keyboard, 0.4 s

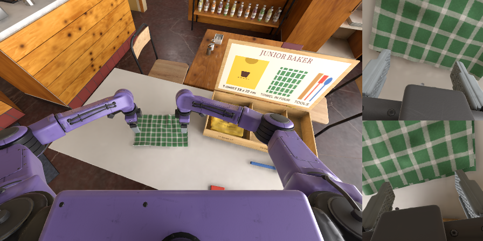R 17 680 371, 0 100 0, 4 0 100, 90. L -243 680 372, 0 100 0, 16 0 -99, 90. Base. Head 0 60. Camera 730, 0 87 50, 100 0 0

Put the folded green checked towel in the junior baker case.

R> a1 r10 s1 e1 L> d1 r10 w2
